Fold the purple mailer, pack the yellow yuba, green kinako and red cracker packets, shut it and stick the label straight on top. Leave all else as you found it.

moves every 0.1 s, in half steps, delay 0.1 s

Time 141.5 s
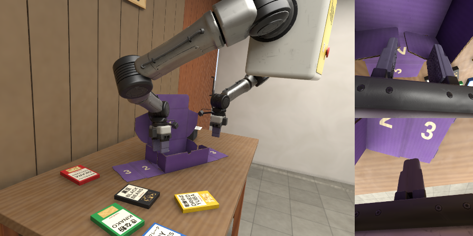C512 R559581532500600500548500587000e619498574 L489589482510599487561483423047e469509416

R539510556500540500500
R537514552500540500500
R531528544500534500500
R525540534500524500500
R516552521500514500500
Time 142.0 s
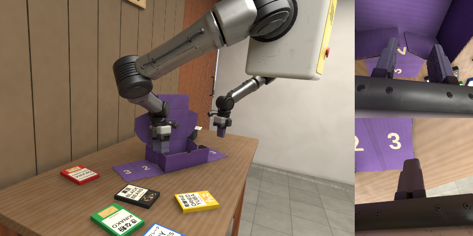C512 R568587545500600500573500568000e630496573 L489589482510599487561483423047e469509416

R507552510e489518495
R504534502
R500512500
hold
hold
R503520501
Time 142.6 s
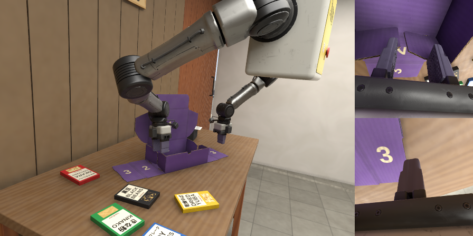C512 R568595546499600500575500566000e628499572 L489589482510599487561483423047e469509416

R503538501
R504550499
R504550499499500498500
R503540498
R497526495
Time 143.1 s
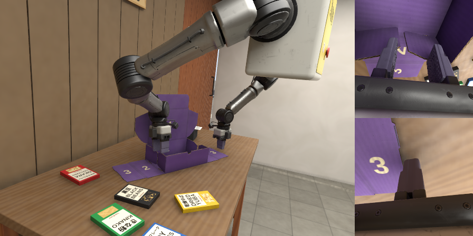C512 R569604546500600500575500566000e626504570 L489589482510599487561483423047e469509416

R489512491
R484504487
R485500488501500502500
R492496491505500504500
R493494493512500511500
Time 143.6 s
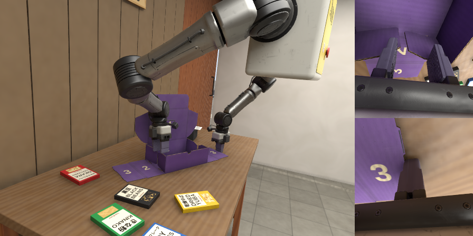C512 R567607545500600501575499566000e623507569 L489589482510599487561483423047e469509416

R493490493519500518500
R494488492524502522500e520504494
R494484492523506523500
R494478492510514522500
R492470491493520519512
